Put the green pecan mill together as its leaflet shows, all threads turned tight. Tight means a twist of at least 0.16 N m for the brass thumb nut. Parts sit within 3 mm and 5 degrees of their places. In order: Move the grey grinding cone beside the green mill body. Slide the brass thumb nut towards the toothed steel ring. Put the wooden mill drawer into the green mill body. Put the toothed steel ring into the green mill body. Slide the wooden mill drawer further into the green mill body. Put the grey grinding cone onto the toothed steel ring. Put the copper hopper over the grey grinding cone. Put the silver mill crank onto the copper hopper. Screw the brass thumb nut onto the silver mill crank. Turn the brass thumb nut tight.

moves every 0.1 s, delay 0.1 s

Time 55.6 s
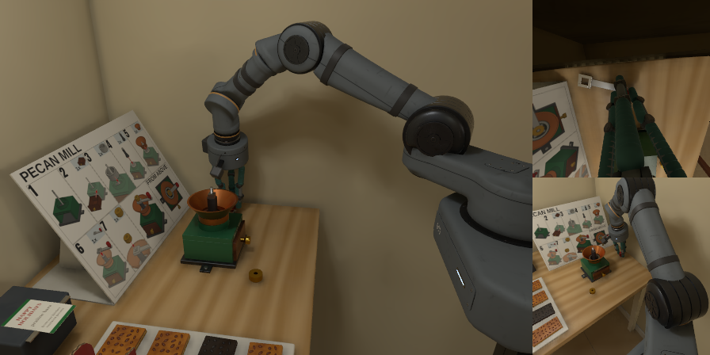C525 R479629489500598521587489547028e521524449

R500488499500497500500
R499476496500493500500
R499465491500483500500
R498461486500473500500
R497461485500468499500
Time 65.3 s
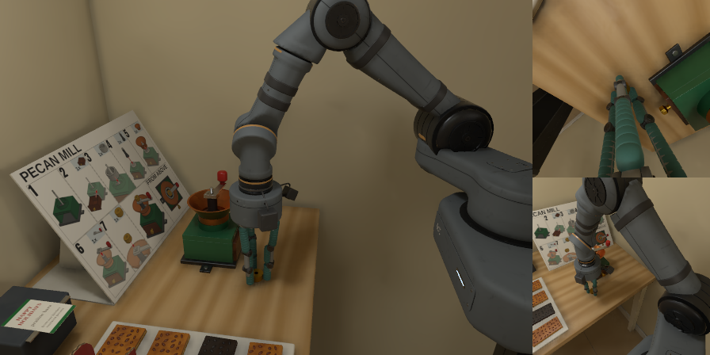C525 R498632417501600500401501515027e531508418

R497460504500498500500
R494453508500496500500
R489450512500493500500
R484451516501491499500
R481454520501489499500
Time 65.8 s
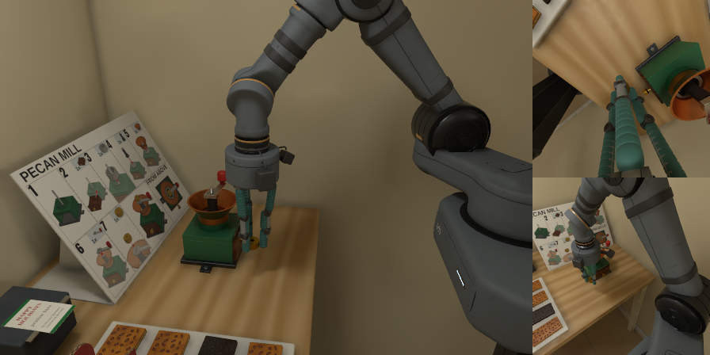C525 R495611420499600500400499509027e539498420

R477457523500486500500
R474460527500484500500
R472464530501483500500
R471473530501483500500
R473483528500484500500
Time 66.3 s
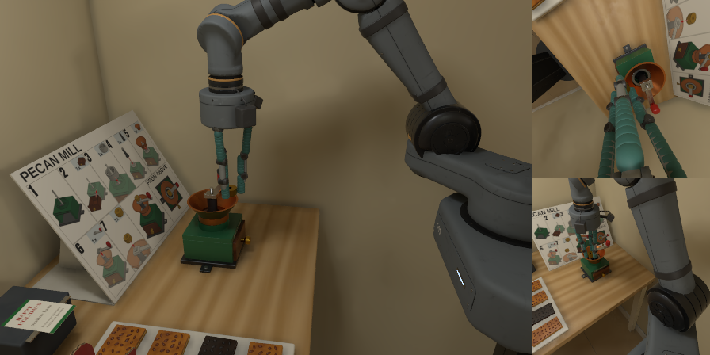C525 R481587434500600500402500480027e535497425

R479497522500488500500
R486509515501492500500
R493513508501495501500
R497512502
R500507500
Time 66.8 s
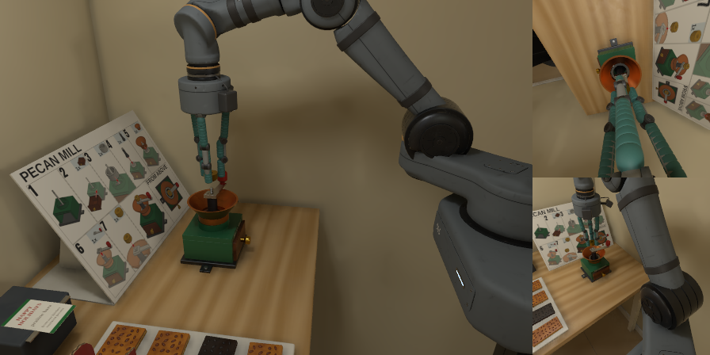C525 R473587443501600499407501464027e529502428

R500503500
R500501500
R500501500
hold
hold
